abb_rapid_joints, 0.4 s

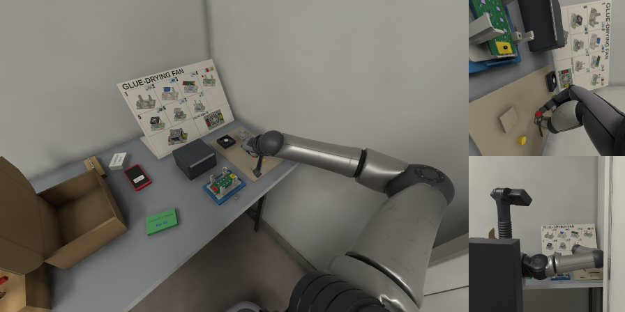R joints 128 79 48 114 -125 -50 19, 525 -327 47, 21 -41 -89, 93 36 5, 1, tips 12 28 105, 14 48 106, 6 36 57, -8 34 51. Torso joints 637. Base. Head -27 44. Camera 123 -40 513, 64 -33 -70, -46 -89 0
MoveAbsJ [127.9,78.8,47.6,114.0,-124.5,-50.5,19.0], vmax, fine, tool0;
g_MoveTo 1.3;
Set_thumb [12.2,28.1,104.9];
Set_index [13.8,47.6,105.8];
Set_middle [5.5,36.4,56.8];
Set_ring [-8.3,34.1,50.7];
Set_torso [636.8];
Set_base [0.0,0.0,0.0];
Set_head [-27.3,44.1];

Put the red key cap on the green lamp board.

MoveAbsJ [132.7,83.6,48.5,118.9,-98.2,-43.0,-21.5], vmax, fine, tool0;
g_MoveTo 0.0;
Set_thumb [13.6,36.0,102.9];
Set_index [14.7,40.8,104.0];
Set_middle [5.5,36.3,57.1];
Set_ring [-8.2,34.9,50.6];
Set_base [0.0,-0.1,0.0];
